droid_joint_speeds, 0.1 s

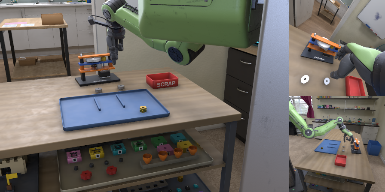R joints 27 29 87 -89 44, 574 -432 973, -1 -1 -100, 61 -79 0, 52, tips 15 14 125, 23 80 126, 6 83 125, -10 40 66. Torso joints 785. Base. Camera -135 445 1245, 51 -78 -36, -84 -54 -1

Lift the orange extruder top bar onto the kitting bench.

[0.62, -0.11, -0.72, 0.29, -0.62, 0.62, 0.000, 0.000, 0.000, 0.000, -0.012, 0.000, 0.000, -0.028, 0.000, 0.000, 0.000, 0.000, 0.000, 0.000, 0.000, 0.00]
